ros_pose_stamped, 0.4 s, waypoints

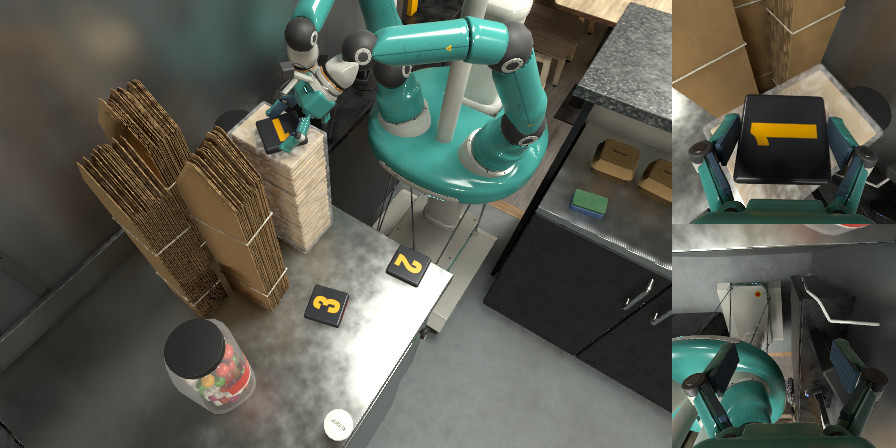R 340 -279 191, 0 0 -100, 0 -100 0, 96. L 557 -179 363, 65 -45 -62, -57 -82 0, 89. Camera 1017 329 1049, -42 -34 -84, -58 81 -3
right_pose: {position: {x: 0.3401, y: -0.2795, z: 0.1914}, orientation: {x: -1.000, y: 0.000, z: 0.000, w: 0.000}}
right_gripper: {position: 0.0960}
left_pose: {position: {x: 0.5571, y: -0.1789, z: 0.3632}, orientation: {x: 0.859, y: -0.267, z: 0.416, w: 0.130}}
left_gripper: {position: 0.0891}

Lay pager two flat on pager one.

right_pose: {position: {x: 0.3402, y: -0.2795, z: 0.1914}, orientation: {x: -1.000, y: 0.000, z: 0.000, w: 0.000}}
left_pose: {position: {x: 0.5544, y: -0.1770, z: 0.3686}, orientation: {x: 0.859, y: -0.268, z: 0.417, w: 0.130}}
left_gripper: {position: 0.0960}
